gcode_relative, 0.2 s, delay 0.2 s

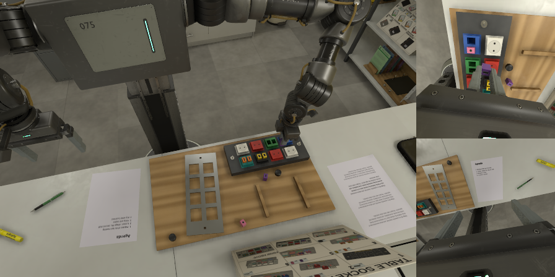R 367 -202 429, 0 0 -100, 0 -100 0, 110. L 293 490 124, 0 0 -100, 99 -16 0, 19. Base. Camera 745 130 935, -54 7 -84, 20 98 -4

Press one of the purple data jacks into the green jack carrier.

T2 G91 G1 X-5.4 Y-1.2 Z-11.2 A0.3 B-0.2 C0.8 S8.9
